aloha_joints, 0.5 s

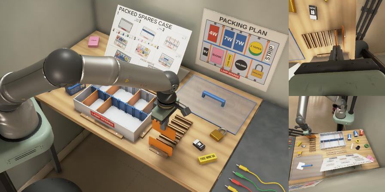R joints 68 48 50 97 -44 57 -110, 491 -308 120, 0 0 -100, -95 -31 0, 2. Torso joints 533. Base. Camera -4 -884 1016, 41 59 -70, 83 -56 1
[1.195, 0.842, 0.878, 1.686, -0.760, 0.988, -1.929, 0.02, 0.533, 0.000, 0.000, 0.000]

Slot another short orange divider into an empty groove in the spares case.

[1.059, 0.549, 0.786, 2.056, -0.562, 0.762, -1.034, 0.00, 0.534, 0.000, 0.000, 0.000]
